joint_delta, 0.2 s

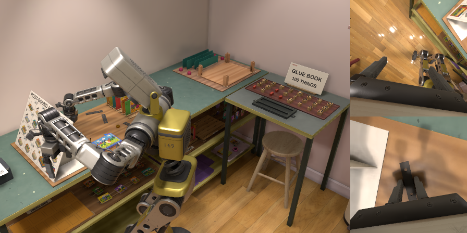R joints 84 22 -99 46 -91 67 -153, 640 -226 23, 21 -1 -98, -4 -100 0, 29. L joints 23 117 6 116 127 -104 26, 271 378 329, 0 0 -100, 0 -100 0, 110. Torso joints 369. Base. Camera -422 1243 1185, 23 -81 -54, -96 -27 -1

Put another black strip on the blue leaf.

R500500500501500500500487 B500500500
